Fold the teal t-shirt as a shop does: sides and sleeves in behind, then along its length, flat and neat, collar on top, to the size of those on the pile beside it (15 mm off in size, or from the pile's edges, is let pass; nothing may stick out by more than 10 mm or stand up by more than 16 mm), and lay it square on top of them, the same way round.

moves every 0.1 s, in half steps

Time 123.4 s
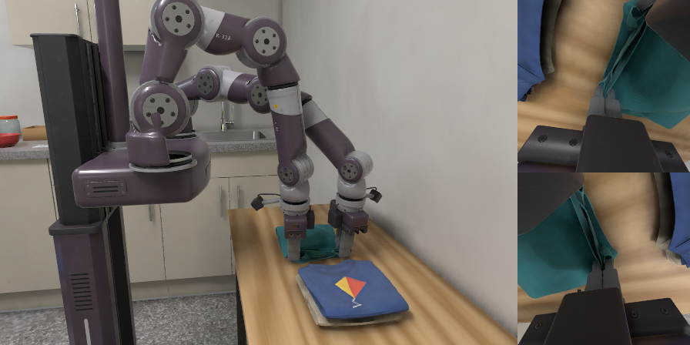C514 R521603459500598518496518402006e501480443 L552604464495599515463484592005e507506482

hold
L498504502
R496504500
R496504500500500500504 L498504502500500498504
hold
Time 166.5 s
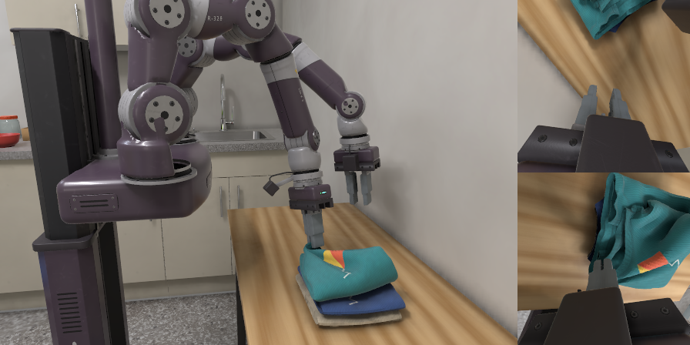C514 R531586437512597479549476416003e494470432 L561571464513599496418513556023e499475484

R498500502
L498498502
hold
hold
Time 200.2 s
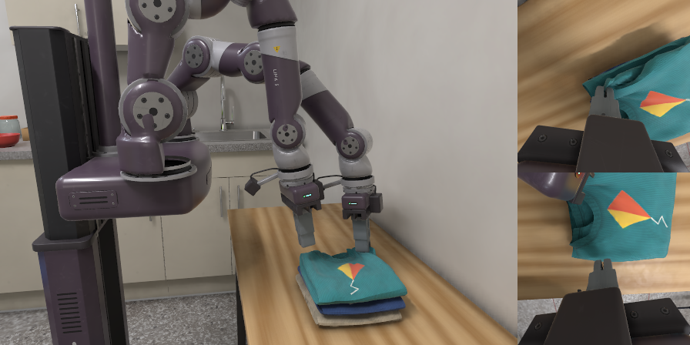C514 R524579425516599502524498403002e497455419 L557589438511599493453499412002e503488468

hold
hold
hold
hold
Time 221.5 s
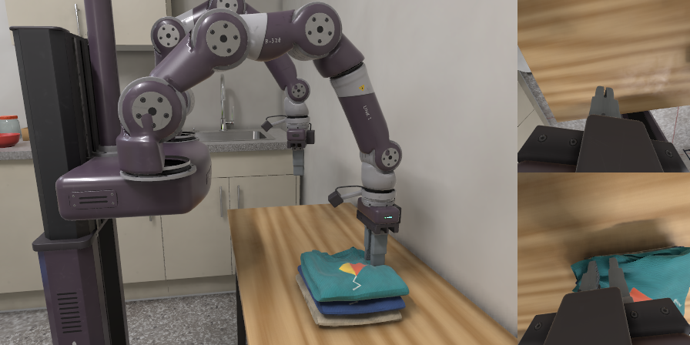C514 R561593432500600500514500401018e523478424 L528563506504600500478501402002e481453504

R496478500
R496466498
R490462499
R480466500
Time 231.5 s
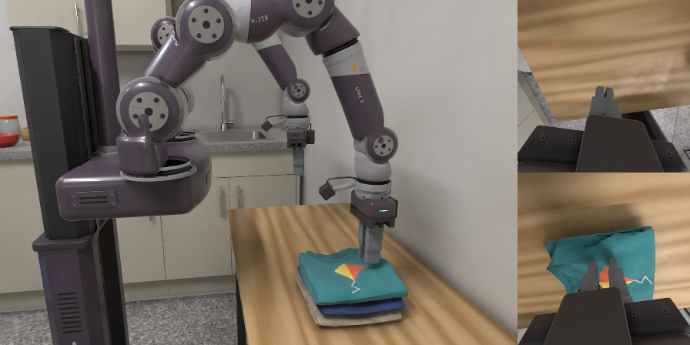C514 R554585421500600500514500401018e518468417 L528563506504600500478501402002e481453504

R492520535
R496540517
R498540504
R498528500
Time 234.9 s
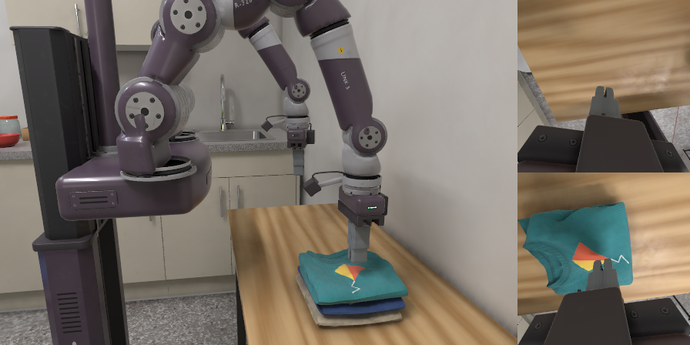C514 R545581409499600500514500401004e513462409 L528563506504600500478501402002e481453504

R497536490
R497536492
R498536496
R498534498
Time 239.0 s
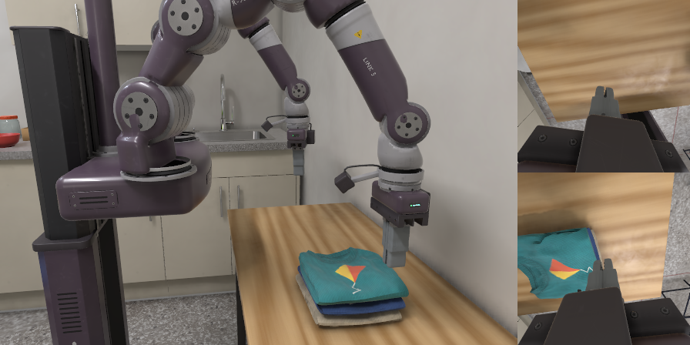C514 R555573390500600500514500401004e513461398 L528563506504600500478501402002e481453504

R473486445
R479490458
R484492472
R492496487
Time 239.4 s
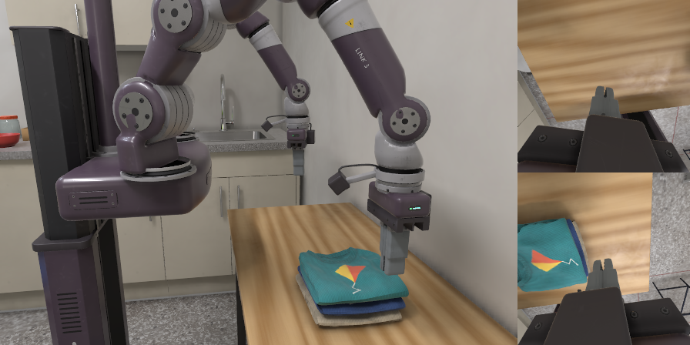C514 R551571381500600500514500401004e510459393 L528563506504600500478501402002e481453504

R496498497
hold
hold
R498498500
R498498500500500500516
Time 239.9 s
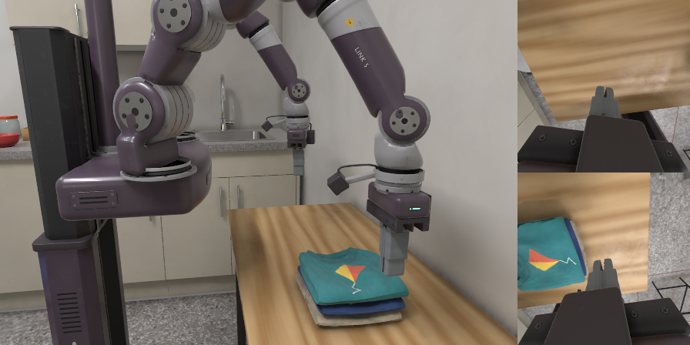C514 R550571380500600500514500401004e510459393 L528563506504600500478501402002e481453504

R495500507
R490500515
R485502528
R480504537
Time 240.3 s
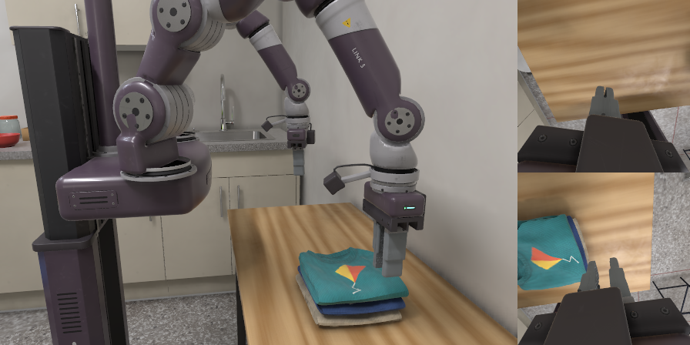C514 R549571383500600500514500401020e509458394 L528563506504600500478501402002e481453504

R475506543
R472508548
R474508550
R474510550
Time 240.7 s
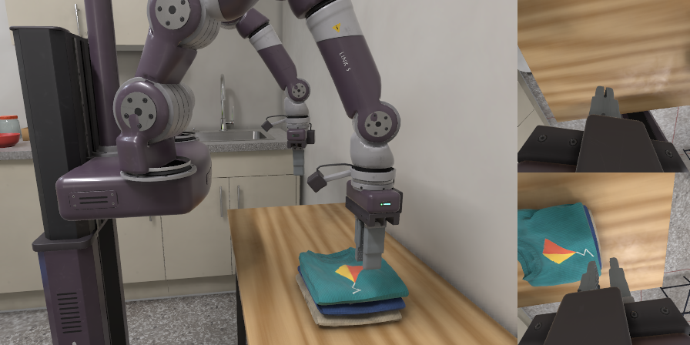C514 R544573393500600500514500401020e508457400 L528563506504600500478501402002e481453504

R472512550
R472512550
R474512548
R474510548
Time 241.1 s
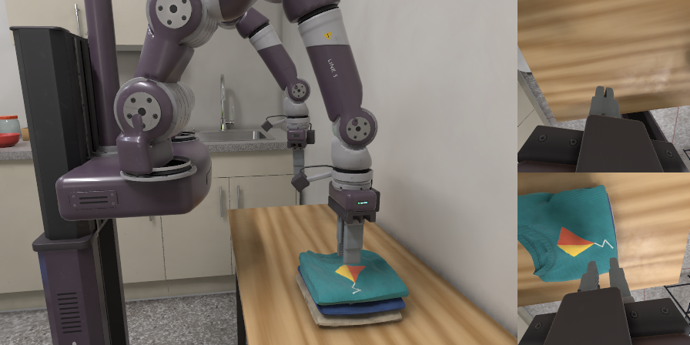C514 R539576403500600499514499401020e507457406 L528563506504600500478501402002e481453504

R472512552
R470512554
R470514554
R470514554
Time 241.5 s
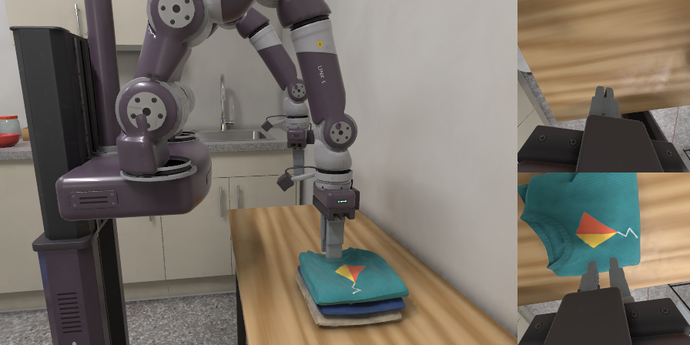C514 R533579414500600499514499401020e507457413 L528563506504600500478501402002e481453504

R474516550
R475520543
R480528533
R487536522
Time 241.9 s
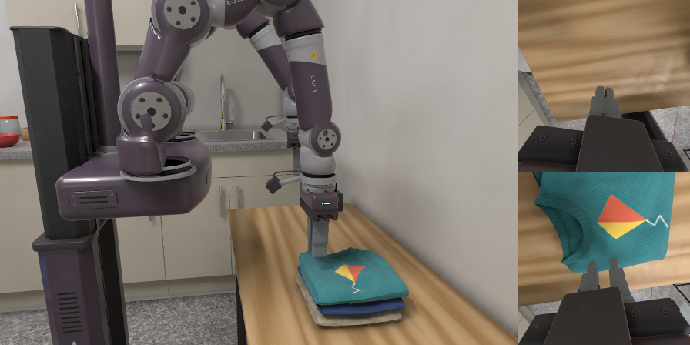C514 R528584423500600499514499401020e508460419 L528563506504600500478501402002e481453504

R485540512502500500500
R487538506
R484528500
R482514498
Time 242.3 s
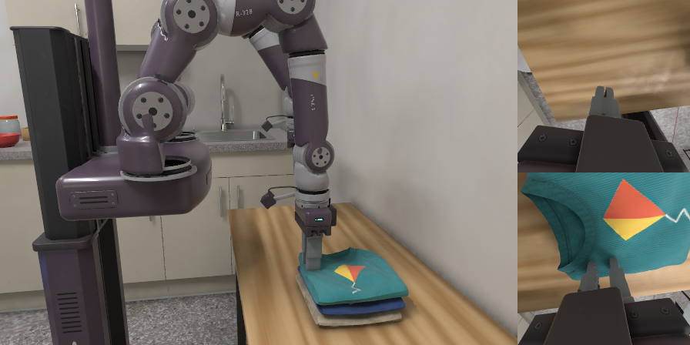C514 R526592424500600500514500401020e511466421 L528563506504600500478501402002e481453504

hold
R494500499
hold
hold
hold
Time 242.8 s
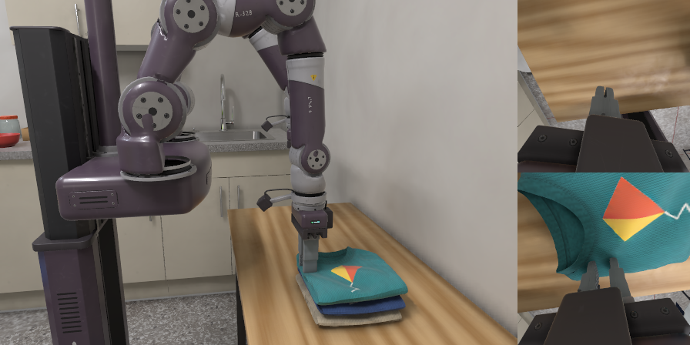C514 R524592424500600500514500401020e511467421 L528563506504600500478501402002e481453504

R496488500
R496474498
R498460498
R497452494
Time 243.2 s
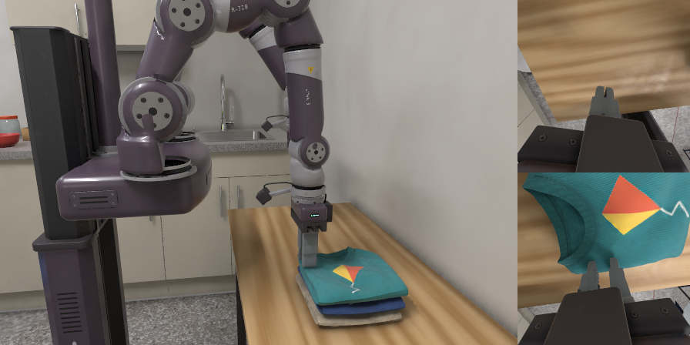C514 R524587424500600500514500401020e509462421 L528563506504600500478501402002e481453504

R498450480
R495452462
R495458442
R495464428
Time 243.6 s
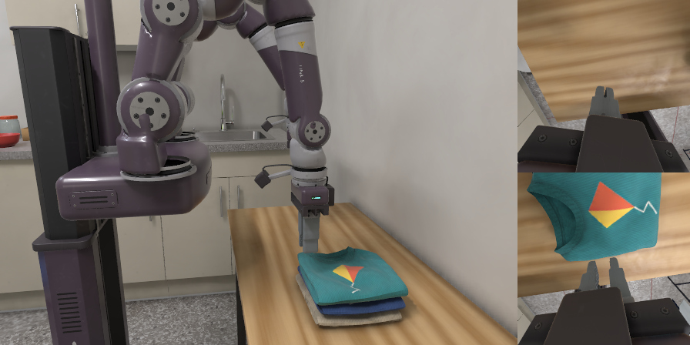C514 R523578417500600500514500401020e502454414 L528563506504600500478501402002e481453504

R497470422
R497474422
R497476426500500502500
R495478428500500504500
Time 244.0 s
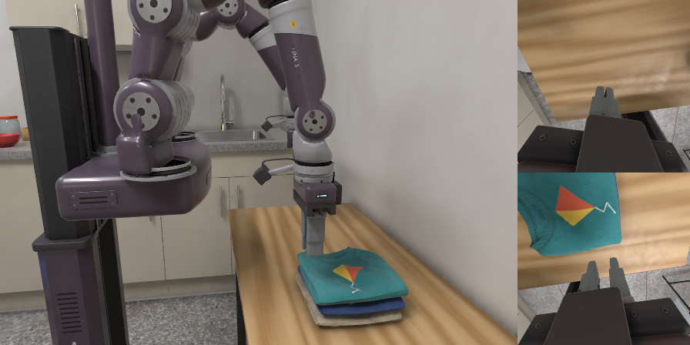C514 R523572401500600502514502401020e498450404 L528563506504600500478501402002e481453504

R497482428500500504500
R497484428500500504500
R496488432
R496490438500500502500
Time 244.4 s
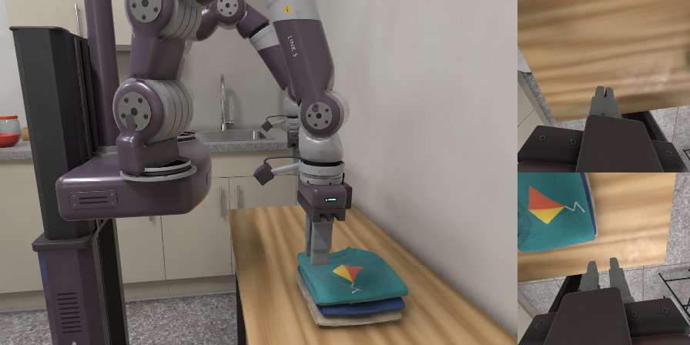C514 R523569387498600504514504401020e496449395 L528563506504600500478501402002e481453504

R498494452
R498498466500500502500
R498498482
hold
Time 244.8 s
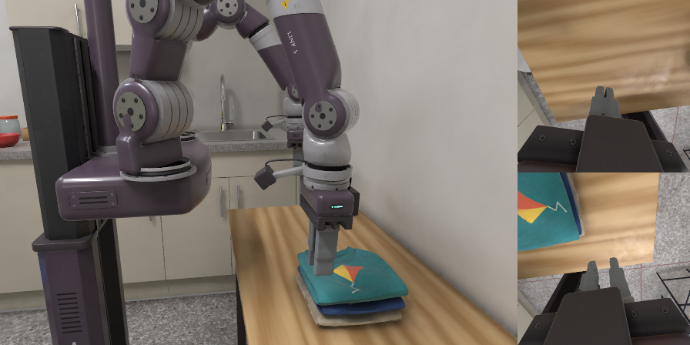C514 R523568379497600505514505401020e495450390 L528563506504600500478501402002e481453504

R498498500
hold
hold
hold
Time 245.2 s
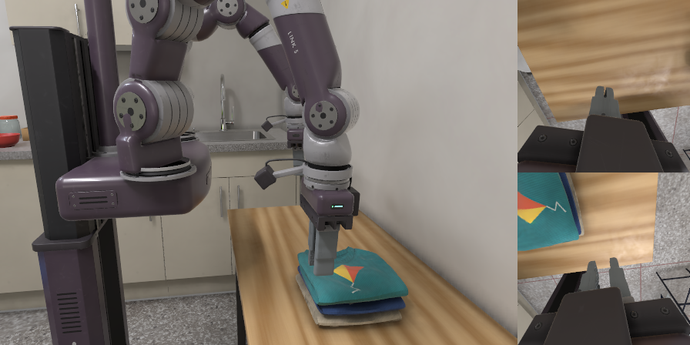C514 R523568379497600504514505401020e495450390 L528563506504600500478501402002e481453504

R505502507500500500493
R512504517498500498500
R524508529498500498497
R531512539498500498500
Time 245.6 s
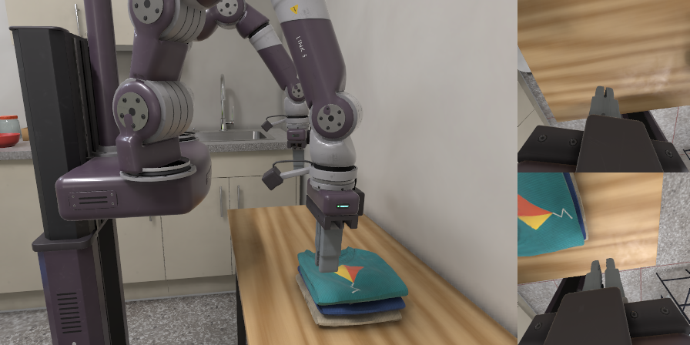C514 R527570383497600503514503401010e498451392 L528563506504600500478501402002e481453504

R538516546498500496500
R540520549
R543520551498500496500
R543522553
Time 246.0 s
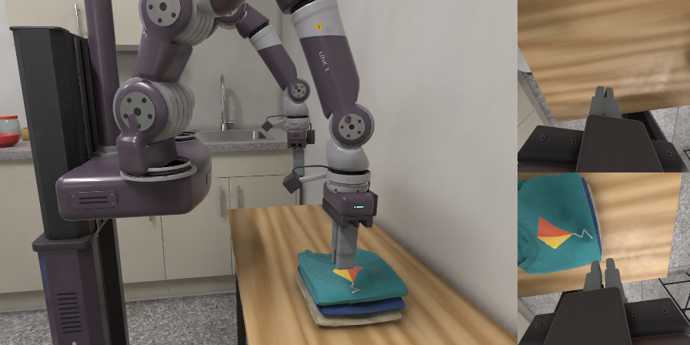C514 R535574393498600500514501401010e504454398 L528563506504600500478501402002e481453504

R541522553500500496500
R543522555500500496500
R545522559
R546524561
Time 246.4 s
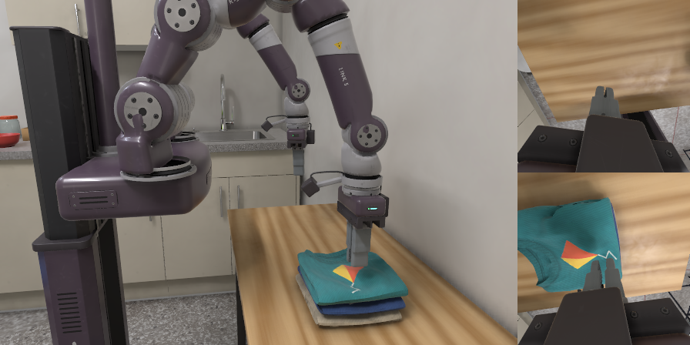C514 R545579405499600499514499401010e511460406 L528563506504600500478501402002e481453504

R536528550
R524536535
R511546521
R503552510
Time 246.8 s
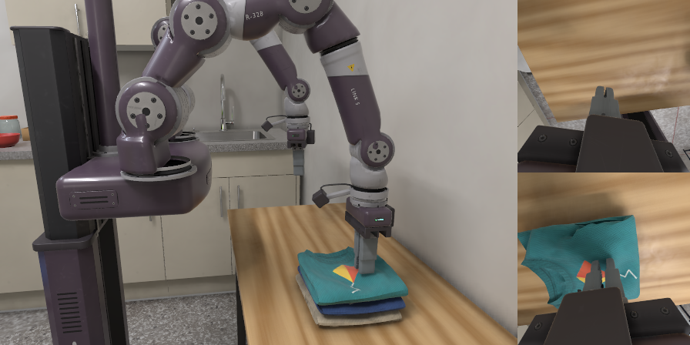C514 R550588412499600499514500401010e517468411 L528563506504600500478501402002e481453504

R498544502
R498528498500500498497
R498514498
R496508500500500500505
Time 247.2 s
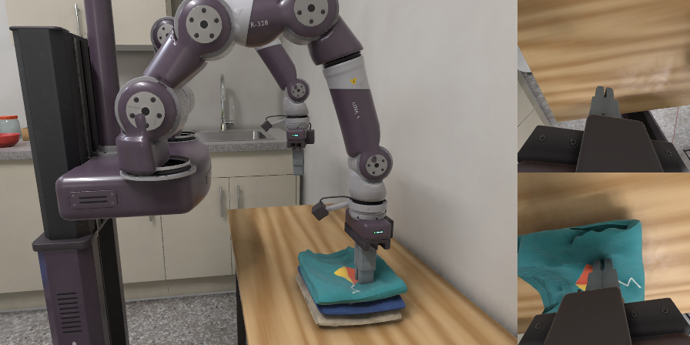C514 R550592412500600499514499401004e520472411 L528563507504600500478501402002e481452504

hold
hold
hold
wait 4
R496494498
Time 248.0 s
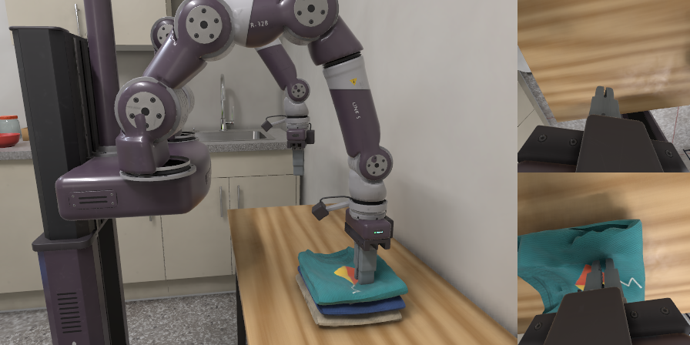C514 R550592412500600499514499401008e520472411 L528563506504600500478501402002e481453504

R494480499
R488470499
R482462500
R466470500
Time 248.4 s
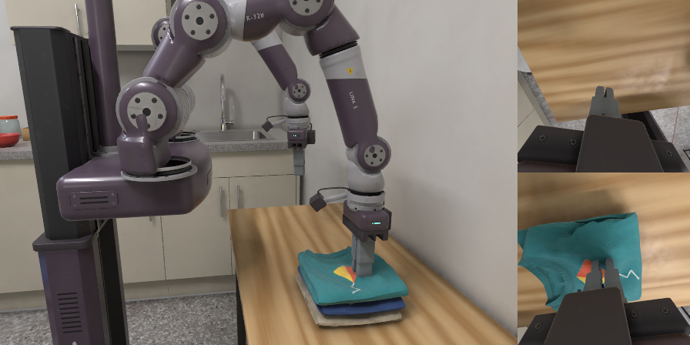C514 R548587412500600500514500401009e517467411 L528563506504600500478501402002e481453504

R449484498
R435494498
R431496498
R437498500
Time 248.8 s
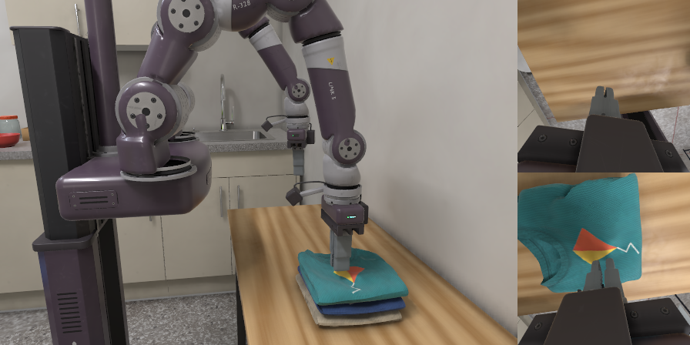C514 R536585411500600499514499401009e512462411 L528563506504600500478501402002e481453504

R450502500
R468522502
R482542500
R492544501
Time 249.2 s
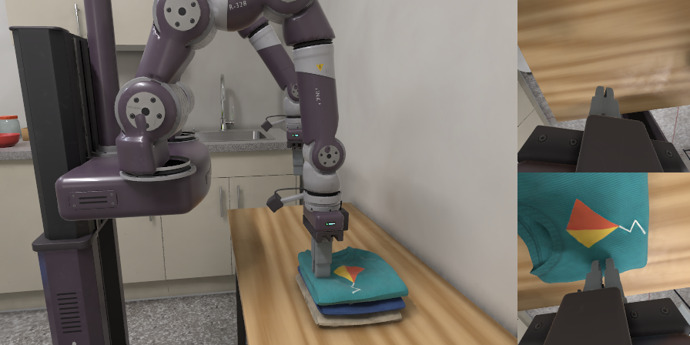C514 R529589411500600499514499401009e512465411 L528563506504600500478501402002e481453504

R494530501502500500500
R496514500
hold
hold
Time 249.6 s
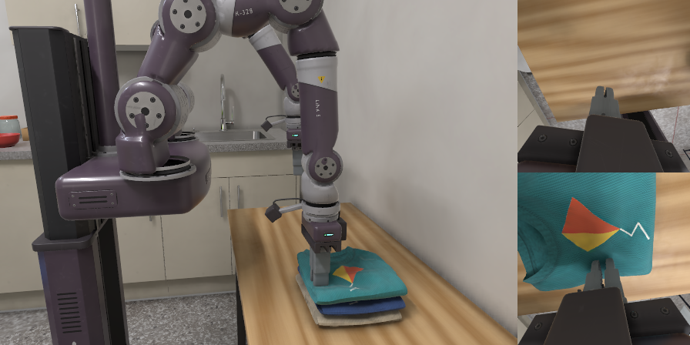C514 R528593411500600500514500401009e514468411 L528563506504600500478501402002e481453504

hold
R500492498
R500478498
R501468494
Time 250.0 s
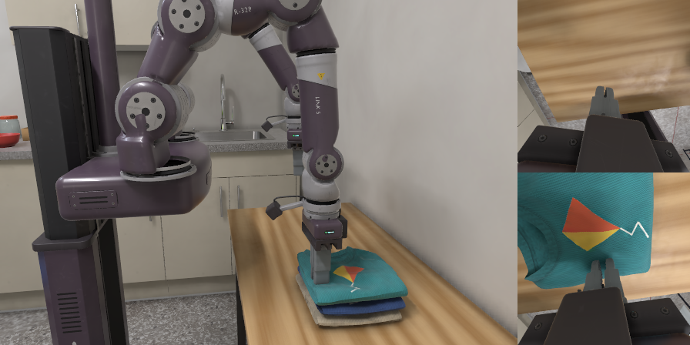C514 R529591411500600500514500401009e513466411 L528563506504600500478501402002e481453504

R505464487
R514472470
R521488455
R518516464
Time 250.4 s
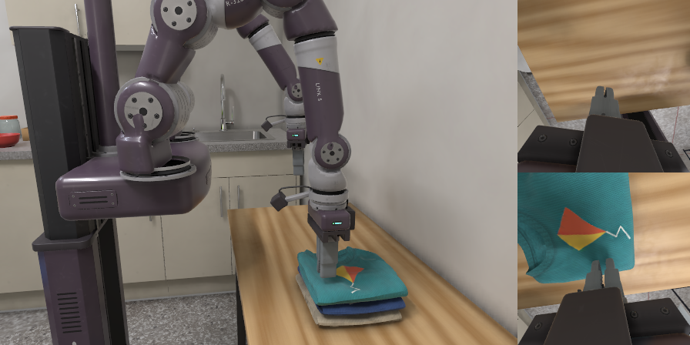C514 R531586406500600501514501401009e511462406 L528563506504600500478501402002e481453504

R508538483
R502540496498500500500
R498528500
R496514500
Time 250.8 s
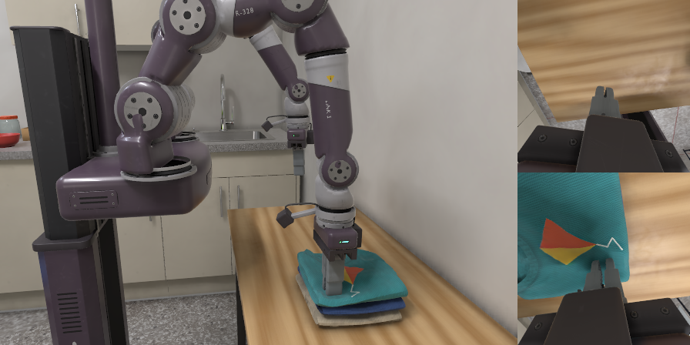C514 R533593403499600500514500401009e515468405 L528563506504600500478501402002e481453504

hold
hold
hold
R498494500
